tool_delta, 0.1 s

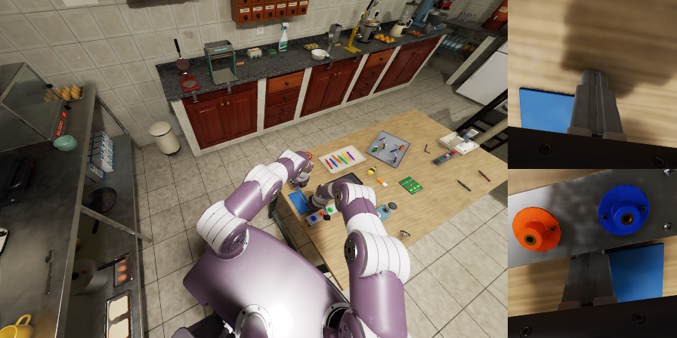R 319 899 359, 0 100 1, -92 0 -39, 0. L 257 903 505, 0 100 0, 92 0 39, 0. Base. Camera 1715, 0 81 58, 100 0 0

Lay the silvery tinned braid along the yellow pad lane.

R499500496 L500500493500500500500 B500500500
